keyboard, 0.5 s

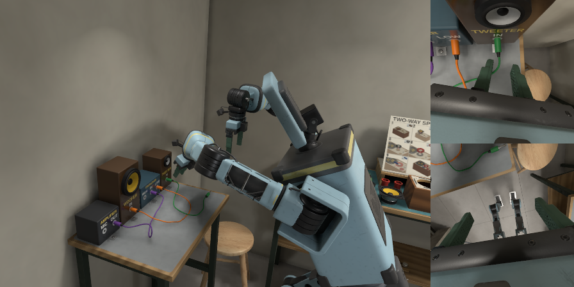R 108 471 1209, 0 100 0, 42 0 91, 110. L -130 650 1291, -38 88 29, 60 0 80, 32. Camera 742, 2 36 93, 100 -6 0

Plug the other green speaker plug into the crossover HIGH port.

L> d37 r3 s12 e20
